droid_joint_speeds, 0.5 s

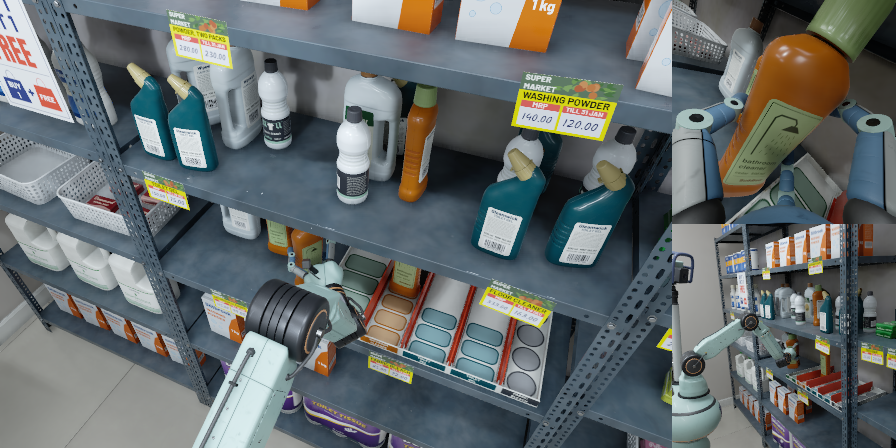R joints 2 50 95 -49 -71 112, 704 149 184, 73 69 1, 69 -73 0, 92, tips 0 -51 148, 41 35 146, -45 33 147. Torso joints 313. Base. Camera -43 -255 1071, 66 30 -69, 41 -91 0

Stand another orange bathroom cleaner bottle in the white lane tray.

[0.04, -0.21, 0.41, 0.71, 0.02, -0.40, 0.46, 0.000, 0.000, 0.000, 0.000, 0.000, 0.000, 0.000, 0.000, 0.000, 0.000, 0.000, 0.000, 0.000]
